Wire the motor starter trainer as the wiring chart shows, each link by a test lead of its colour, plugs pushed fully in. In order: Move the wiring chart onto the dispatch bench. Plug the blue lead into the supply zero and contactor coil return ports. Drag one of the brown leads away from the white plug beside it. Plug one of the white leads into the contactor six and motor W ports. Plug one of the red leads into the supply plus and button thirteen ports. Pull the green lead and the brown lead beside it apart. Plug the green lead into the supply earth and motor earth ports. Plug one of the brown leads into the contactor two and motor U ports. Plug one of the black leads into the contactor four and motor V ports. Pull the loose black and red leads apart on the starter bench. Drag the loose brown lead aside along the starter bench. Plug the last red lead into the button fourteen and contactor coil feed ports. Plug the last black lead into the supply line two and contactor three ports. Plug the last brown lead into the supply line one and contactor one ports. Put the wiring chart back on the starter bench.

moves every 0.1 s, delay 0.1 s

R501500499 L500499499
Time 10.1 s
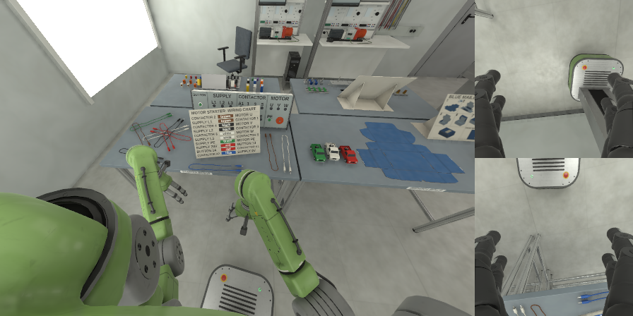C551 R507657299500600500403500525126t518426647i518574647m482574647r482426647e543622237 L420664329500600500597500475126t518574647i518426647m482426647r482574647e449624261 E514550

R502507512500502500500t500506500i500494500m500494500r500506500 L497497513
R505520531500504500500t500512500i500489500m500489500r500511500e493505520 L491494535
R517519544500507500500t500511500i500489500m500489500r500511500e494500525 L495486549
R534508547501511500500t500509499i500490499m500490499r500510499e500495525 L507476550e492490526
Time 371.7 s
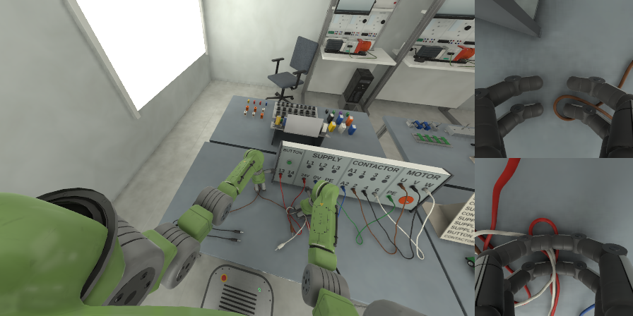C551 R582704321499600503600500506000t518493629i518504629m482508630r482492631e555642247 L530704363523597500502500400024t519521631i518481630m482481630r482519630e479623298 E514550

L499501499m500498501
Li500499500m500497501r500502501
Lt500497500i500503500m500501501r500499501
Lt500494500i500505500m500504501r500496501
Li500505500
Lt500496500i500505500m500504501r500496501
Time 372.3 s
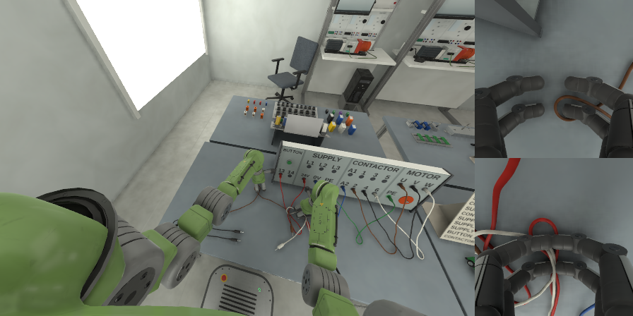C551 R582704321499600503600500506000t518493629i518504629m482508630r482492631e555642247 L530704363523597501502500400019t519517631i518483631m482482630r482518630e479623298 E514550

Lt500497500i500505500m500504501r500496501
Lt500497500i500504500m500504501r500496501
Lt500497500r500496501
Lt500499498i500504497m500504498r500496498
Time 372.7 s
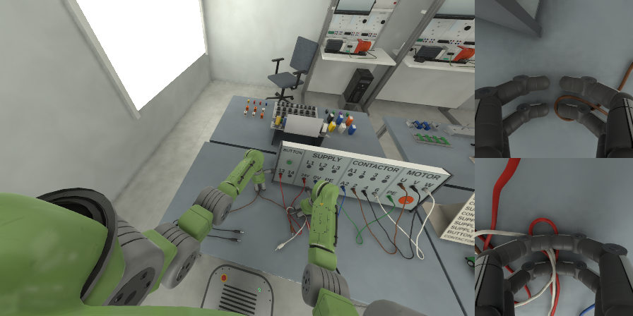C551 R582704321499600503600500506000t518493629i518504629m482508630r482492631e555642247 L530704363523597501502500400008t519513631i518488631m482488630r482513630e479623298 E514550

Lt500495497i500509495m500508496r500492496
Lt500492495i500514492m500513493r500488493
Li500510495m500510495
Lt500502503i500494504m500497503r500503503
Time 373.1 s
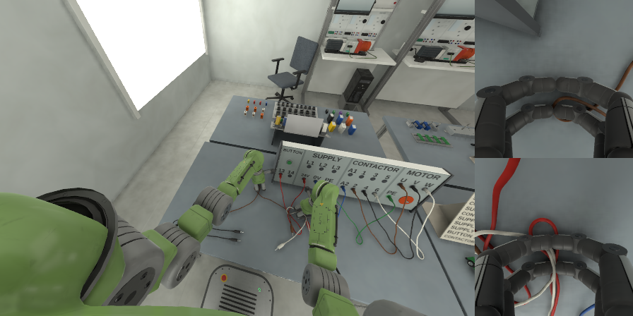C551 R582704321499600503600500506000t518493629i518504629m482508630r482492631e555642247 L530704363523597500502500400000t519508628i518496627m482493628r482508628e479623298 E514550

Lt500503503m500496503r500504503
Lt500502502m500495503r500504503
Lr500504502
Li500499500m500496502
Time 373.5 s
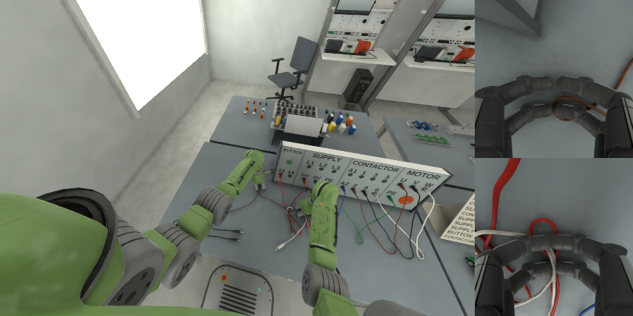C551 R582704321499600503600500506000t518493629i518504629m482508630r482492631e555642247 L530704363523597500502500400003t519510631i518491631m482491630r482509630e479623298 E514550

Lr500503502
Lt500497500i500503500m500501501r500499501
L500500499t500495500i500505500m500504501r500496501
L499499499t500495500i500505500m500505500r500495500
L499497499i500504500m500505500r500495500
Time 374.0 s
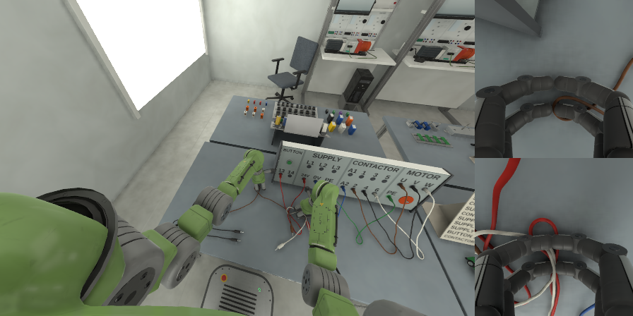C551 R582704321499600503600500506000t518493629i518504629m482508630r482492631e555642247 L530704363523597500502500400000t519507631i518493631m482492631r482508631e479623298 E514550

L500494499t500497498i500505498m500504498r500496498
L500486500t500494496i500510494m500510494r500490494
L497479501500499500500t500490493i500515490m500515490r500485490
L488482502500494500500t500490493i500515489m500516489r500485489
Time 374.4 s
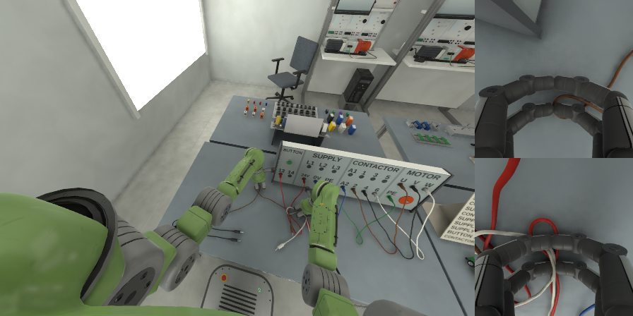C551 R582704321499600503600500506000t518493629i518504629m482508630r482492631e555642247 L530700363523597500503500400000t519505631i518494631m482493631r482507631e478622297 E514550

L480489504500489501500i500515490
L475495506499486502500
L474495508499486501500
L474497507499486501500e489504497
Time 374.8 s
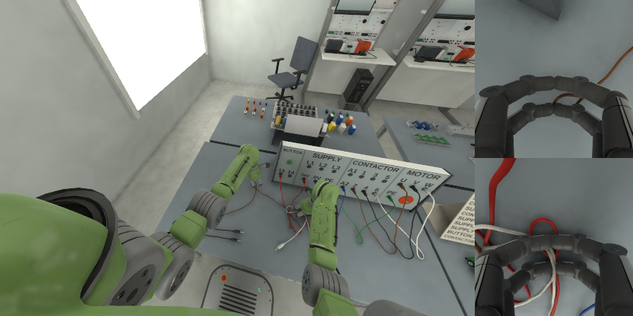C551 R582704321499600503600500506000t518493629i518504629m482508630r482492631e555642247 L522696365522598504518499402000t519505631i518494631m482493631r482507631e474622295 E514550

L474497506500486502500
L474497506500486502500
L474496506500487501500
L474497506500487501500
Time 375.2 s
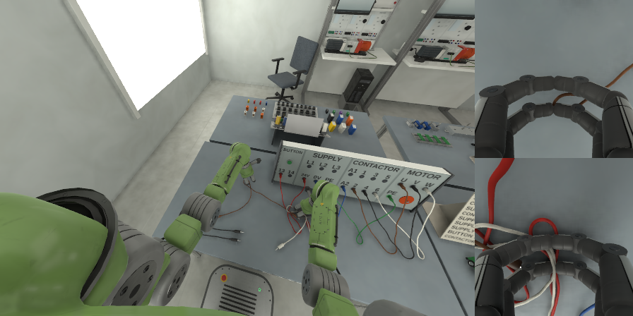C551 R582704321499600503600500506000t518493629i518504629m482508630r482492631e555642247 L511694368519598507538499407000t519505631i518494631m482493631r482507631e470623293 E514550

L474497507500486501500
L473498507500486501500
L472498508500487500500
L468500508500489500500
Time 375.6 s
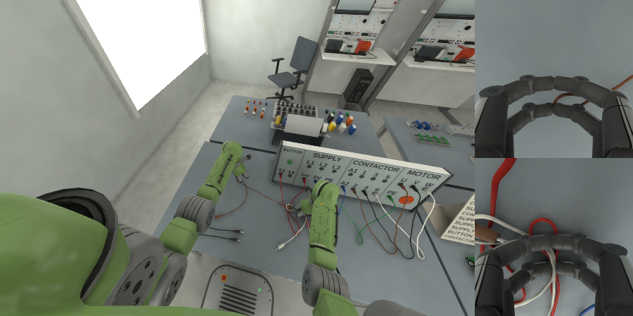C551 R582704321499600503600500506000t518493629i518504629m482508630r482492631e555642247 L500693371517598511555500417000t519505631i518494631m482493631r482507631e466623292 E514550

L465500509500490501500
L463500509500491501500
L463501509500491501500
L463502509500491500500
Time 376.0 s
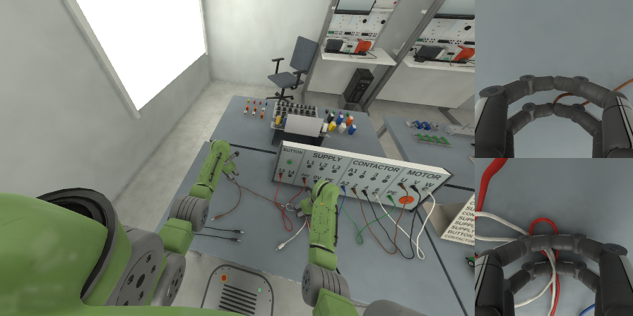C551 R582704321499600503600500506000t518493629i518504629m482508630r482492631e555642247 L485693375515598513567500426000t519505631i518494631m482493631r482507631e461623292 E514550

L463501509500490500500
L463501509501490501500
L463501509501491501500
L464502509500491500500
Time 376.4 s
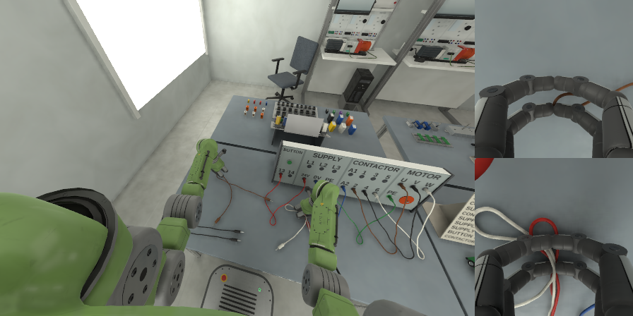C551 R582704321500600503600500506000t518493629i518504629m482508630r482492631e555642247 L470694379513598515577500436000t519505631i518494631m482493631r482507631e456623293 E514550

L463503508500491500500
L464506508500492501500
L464508508500493501500
L464509508501494500500
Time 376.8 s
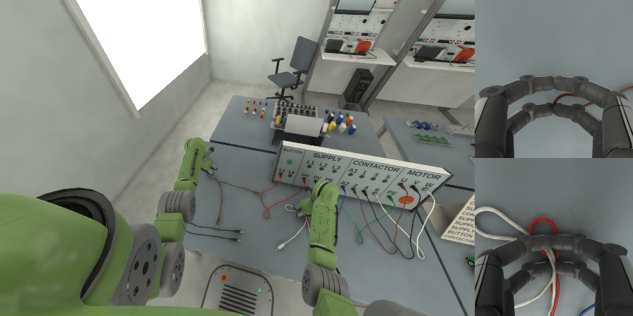C551 R582704321500600503600500506000t518493629i518504629m482508630r482492631e556642247 L454696383511598516584499446000t519505631i518494631m482493631r482507631e451622297 E514550

L464509508501494500500
L465510507500494501500
L467509507500494501500
R500502499 L479506503
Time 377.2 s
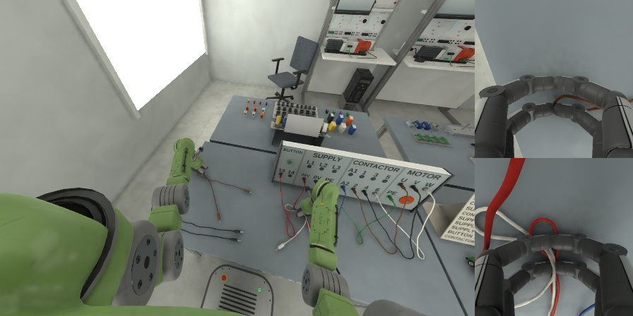C551 R582704321500600503600500506000t518493629i518504629m482508630r482492631e556642247 L439701387510598517588499453000t519505631i518494631m482493631r482507631e445622301 E514550

hold
L500499499501499501500
hold
hold
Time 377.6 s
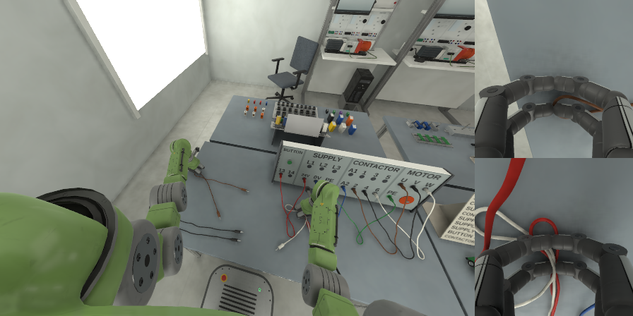C551 R582704321500600503600500506000t518493629i518504629m482508630r482492631e556642247 L435702388509598518590500455000t519505631i518494631m482493631r482507631e443621303 E514550

hold
hold
L501499499
L502499499
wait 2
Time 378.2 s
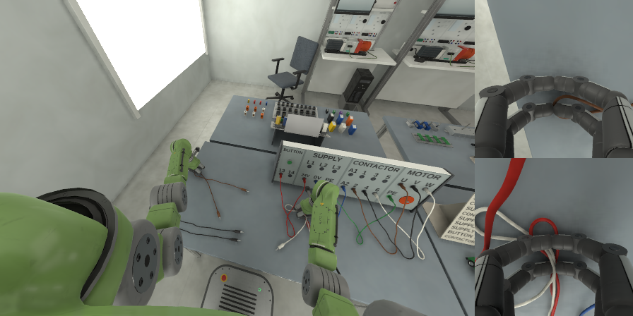C551 R582704321500600503600500506000t518493629i518504629m482508630r482492631e556642247 L436702388508598518590500456000t519505631i518494631m482493631r482507631e443621303 E514550

hold
R500500499t500505496i500491494m500487492r500513492 Lt500493494i500512491m500512491r500487491
R500499499t500496500i500502498m500498496r500502496 Lt500503499i500500496m500501496r500499496
R500499499t500486502i500516501m500511499r500489499 Lt500514501i500486499m500487499r500512499
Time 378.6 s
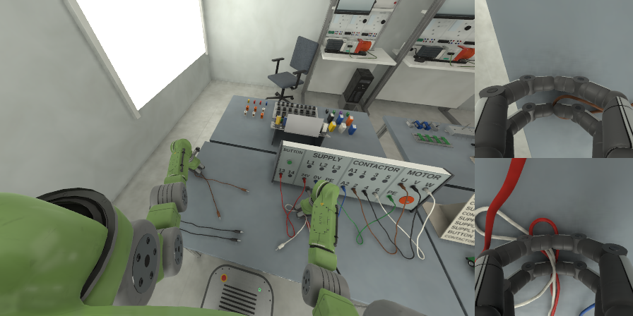C551 R582704321500600503600500506000t518493629i518504629m482508631r482492631e556642247 L436702388508598518590500456000t519505630i518494630m482493631r482507631e443621303 E514550

R500498499t500483502i500520502m500516500r500484500 L501497499t500518501i500481501m500483500r500517500
R500495498t500484501m500516501r500484501 L500487498m500484501r500517501
R499491497t500490501m500508501r500489501 L501476498t500507500m500492501r500509501e501497497
R499484496t500498499r500497500 L503470497t500502499m500497500e502498496
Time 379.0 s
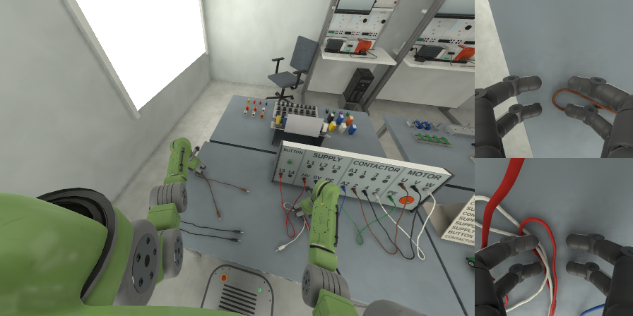C551 R582703321500600503600500506032t518474631i518522631m482523630r482476630e555642246 L436698387508598518590500455030t519523631i518477631m482477630r482523630e443621302 E514550

R499480495t500502500e500496500 L509470494t500501500e504495495
R500477495r500502500e500500501 L525469487498499500500e511493490
R499477497500501500500e501503501 L542468480496497501500e518493486
R496470504500503500500 L551468475495496501500
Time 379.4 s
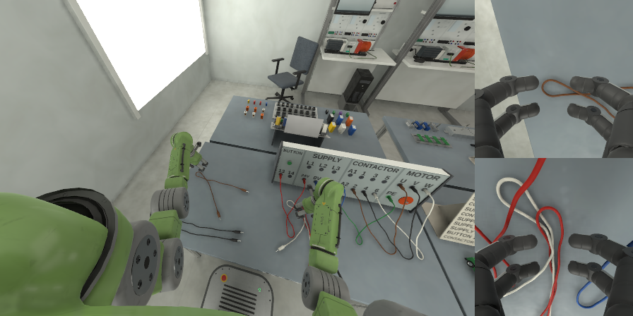C551 R581695319500600503600500506033t518475631i518524631m482525630r482475630e555642245 L443687384508598517590500457033t519525631i518476631m482475630r482525631e446621298 E514550

R493463513499506500500 L553469473495497501500
R488456524499509500500 L554470473494497501500
R485453532499511501500 L553471474494496501500
R483451536499513501500 L553472475495496501500
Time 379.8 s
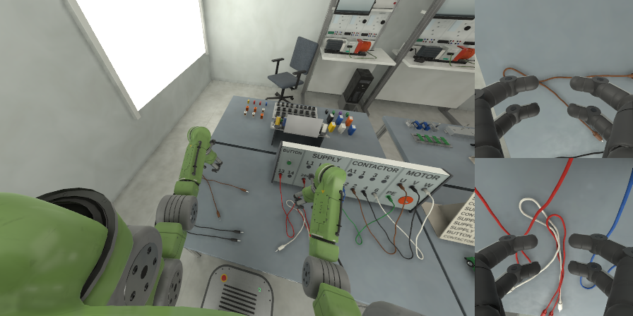C551 R577680327500600503600500496033t518475631i518524631m482525630r482476630e555639252 L464674374505599511592500461033t519525631i518476631m482475630r482525631e454617290 E514550

R483451537498513500500 L552472474495497501500
R483450536499513500500e501478526 L553471473494497501500e519485497
R485453532499512500500e500488522 L553471473494497501500e519487500
R490469521 L554470473495496501500
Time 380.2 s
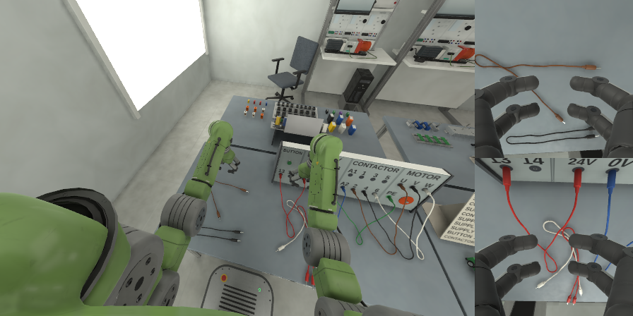C551 R570659341500600502597500477033t518475631i518524631m482525630r482476630e556626268 L486662362502600505594500466033t519525631i518476631m482475630r482525631e462610286 E514550

R496487508498502501500 L550471475495497501500e521485503
L532483483496498501500
L513493493
hold
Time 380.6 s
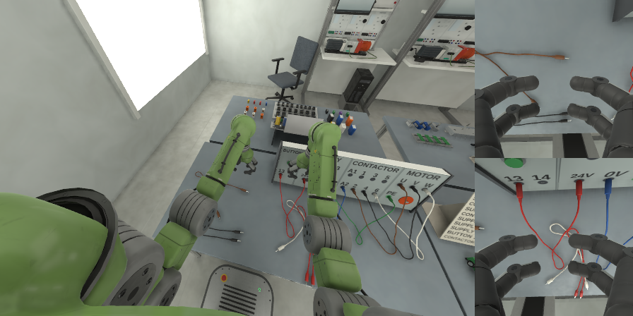C551 R568654345500600500596500473033t518475631i518524631m482525630r482476630e556620274 L502653354500600500595500470033t519525631i518476631m482475630r482525631e468606286 E514550

hold
R499499499
L499499499
B499499500
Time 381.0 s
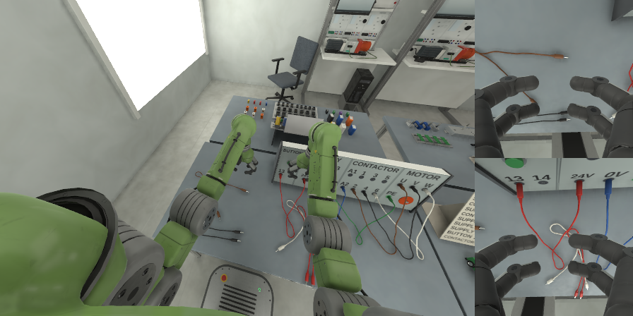C551 R569654345500600500596500474033t518475631i518524631m482525630r482476630e556620274 L502653354500600500595500470033t519525631i518476631m482475630r482525631e469606286 E514550

B494494500
B487488500
B480481500
B474475500
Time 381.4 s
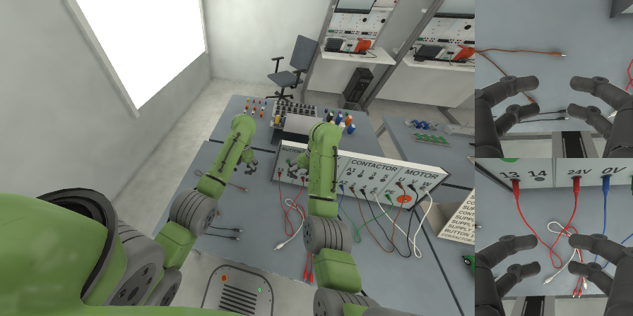C551 R569654344500600500596500474033t518475631i518524631m482525630r482476630e556619273 L503653353501600499595499470033t519525631i518476631m482475630r482525631e469605285 E514550

B468468500
B463463500
B458459499
B455456499
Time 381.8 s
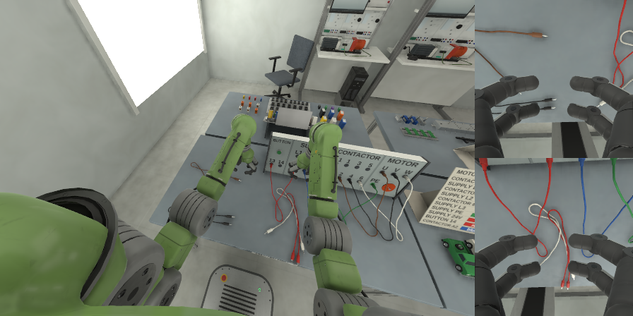C551 R569654345500600500596500473033t518475631i518524631m482525630r482476630e555620276 L503653354501600500595499470033t519525631i518476631m482475630r482525631e468605288 E514550

B452453500
B450451500
B448450500
B448450500
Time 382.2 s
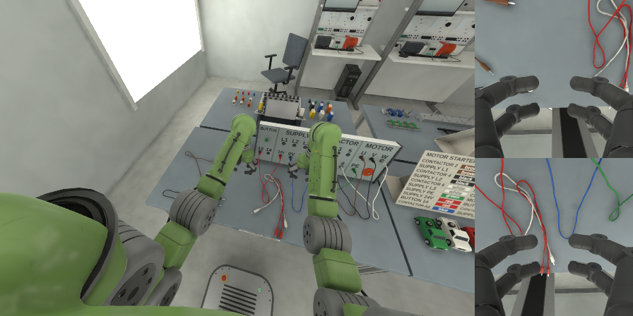C551 R569654345500600500596500474033t518475631i518524631m482525630r482476630e554620277 L502653354500600500595499470033t519525631i518476631m482475630r482525631e467605289 E514550

B449450500
B451452499
B454455499
B457458500
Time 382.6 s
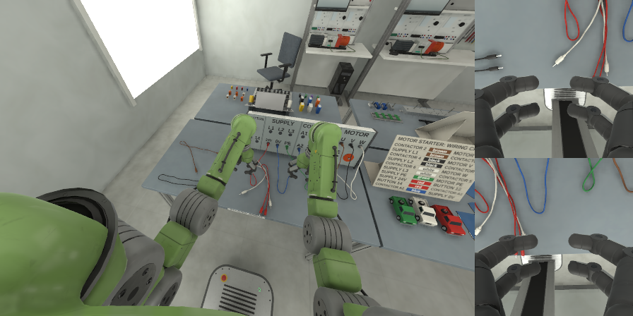C551 R568654346500600500596501474033t518475631i518524631m482525630r482476630e554620278 L502653355500600500595500470033t519525631i518476631m482475630r482525631e467606290 E514550

B462463500
B467468500
B472473500
B478479500
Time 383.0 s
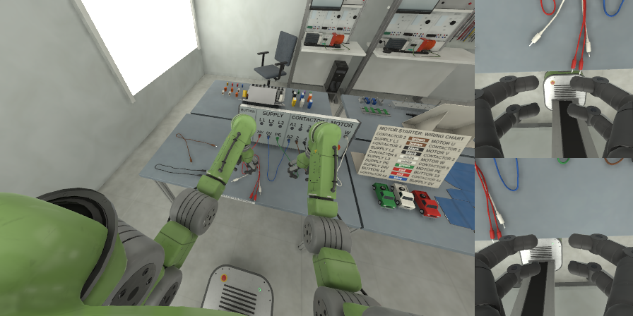C551 R568654346499600501596501474033t518475631i518524631m482525630r482476630e554620277 L502653355500600500595500470033t519525631i518476631m482475630r482525631e467606289 E514550

B485485500
B492492500
hold
hold
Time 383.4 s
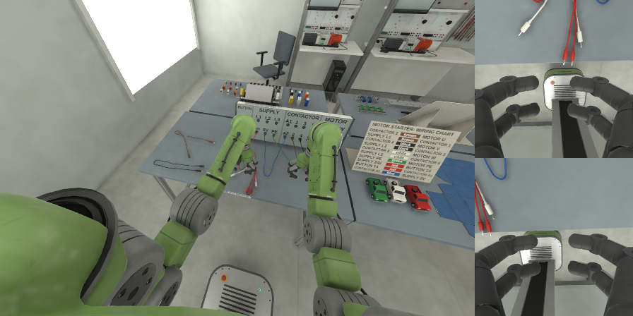C551 R568654346499600501596501474033t518475631i518524631m482525630r482476630e555620276 L502653355500600500595500470033t519525631i518476631m482475630r482525631e468606288 E514550

hold
hold
hold
hold
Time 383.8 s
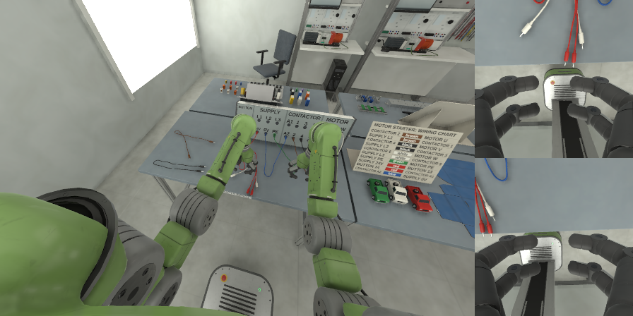C551 R569654345500600500596500474033t518475631i518524631m482525630r482476630e557620273 L502653354500600499595499470033t519525631i518476631m482475630r482525631e469605285 E514550

hold
hold
hold
hold
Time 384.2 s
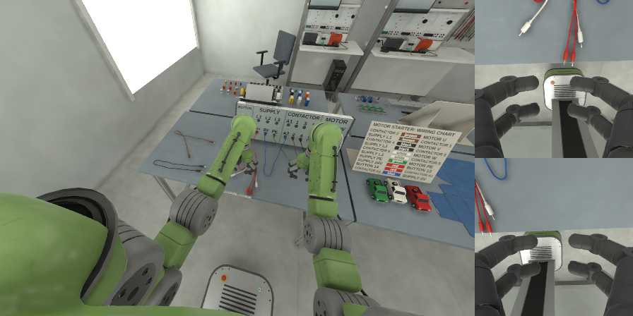C551 R569654346500600500596500474033t518475631i518524631m482525630r482476630e556620275 L502653355500600500595500470033t519525631i518476631m482475630r482525631e469606286 E514550

R491518502t500497500i500504500m500503500r500497500e496511500 L506521498t500502499i500497500m500498500r500502500e500499501
R482538504t500494500i500507500m500506500r500494500 L513542496t500508500i500492501m500492501r500508501
R478548506m500506500r500494500e490521498 L517553495t500511505i500487508m500487508r500513508
R480543507 L517551497501500500500t500513512i500485513m500488512r500515513
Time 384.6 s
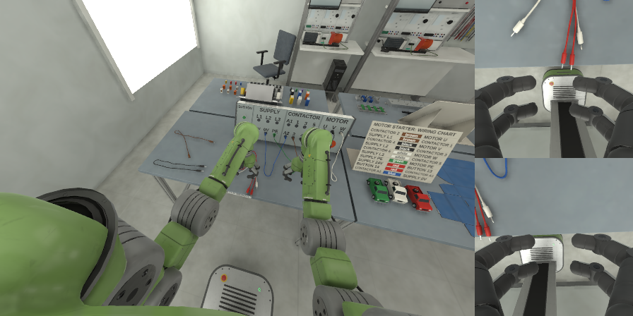C551 R564664347500600500596500474042t518471631i518529631m482528630r482472631e555624274 L506664354500600499595500470043t519530631i518471632m482471631r482529632e470606286 E514550

R486528504 L512548497t500509511m500490510
R494510501 L507540498i500496505m500495506r500504505
L502523498
L500508498t500501501
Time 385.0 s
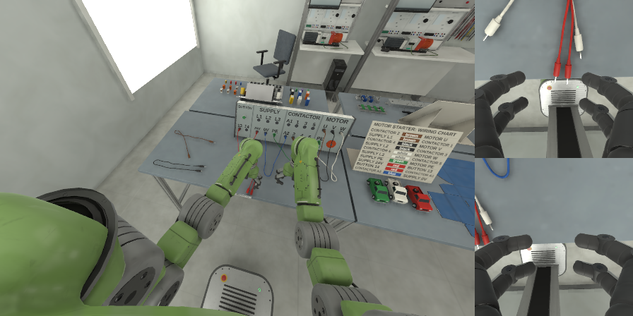C551 R560674349500600500596500474046t518469631i518531631m482531631r482469631e552628273 L510682353499600499595500470067t519541644i518458644m482458644r482542644e472614286 E514550

R500499498 L500500498t499500500
Lt500501500
hold
Lt500501500
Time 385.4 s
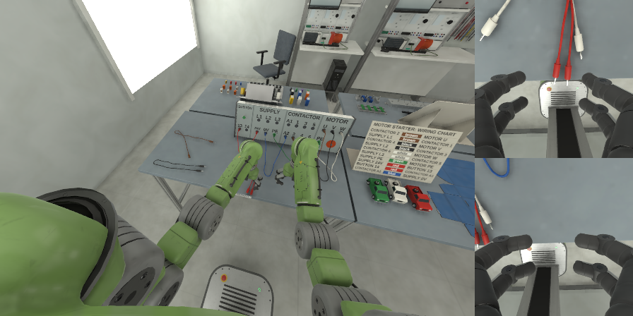C551 R560674349500600500596500474046t518469631i518531631m482531631r482469631e552628273 L510683353500600500595500470067t519542644i518458644m482458644r482542644e472615286 E514550

L497505505503502499500
L492515514507506497500
L489523518510508496500
L490525517509508497500
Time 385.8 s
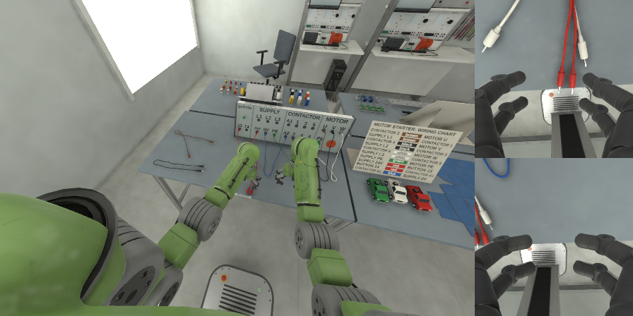C551 R560674349500600500596500474046t518469631i518531631m482531631r482469631e552628273 L508687357503600506594499465068t518542644i518458644m482458644r482542644e471617286 E514550

L493524511507505498500
L497521505
L499515501
L500510499
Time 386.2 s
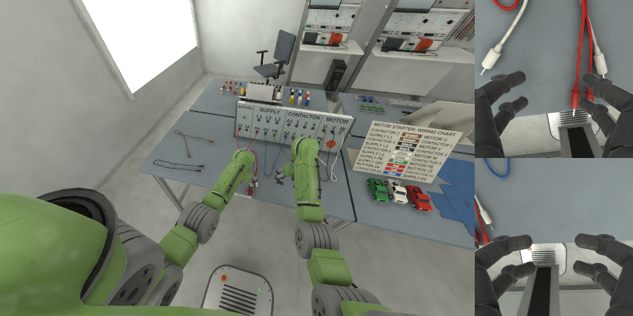C551 R560674349500600500596500474046t518469631i518531631m482531631r482469631e552628273 L506697362506599512591500459068t518542644i518458644m482458644r482542644e469623285 E514550

L499506499
L499504499
L497503500
L495503501
